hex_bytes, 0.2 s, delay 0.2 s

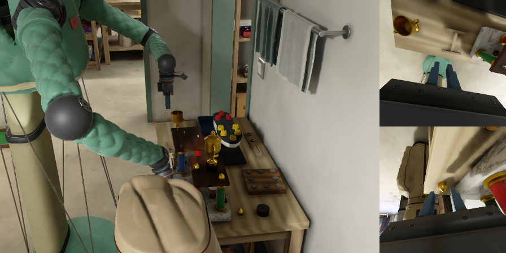R -50 935 1121, 35 83 -44, 78 0 63, 38. L -107 767 1682, 0 100 0, 14 0 -99, 18. Base. Camera 980, 0 46 89, 100 0 0

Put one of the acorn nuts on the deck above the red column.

801800877800800800A88800800800800800800D56800800800
